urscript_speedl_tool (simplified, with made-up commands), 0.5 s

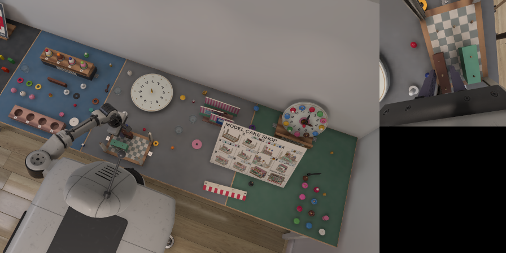R -283 1577 561, 16 99 -6, -35 -1 -94, 32. Base. Camera 1643, 3 94 35, 100 -3 0

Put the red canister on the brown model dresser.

speedl(in_tool([0.027, -0.020, -0.054, 0.00, 0.00, 0.00]), a=5)
rq_move(182)
set_base([0.000, 0.000, 0.000])
